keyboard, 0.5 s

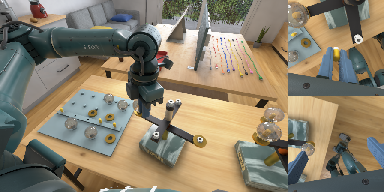R 530 210 -24, 0 100 -2, 18 -2 -98, 110. L 0 322 286, -1 100 0, 47 0 -88, 11. Base. Head 28 42. Camera 580, 0 67 74, 100 0 0

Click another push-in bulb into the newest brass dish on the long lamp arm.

L> d126 f35 s23 q11 x11
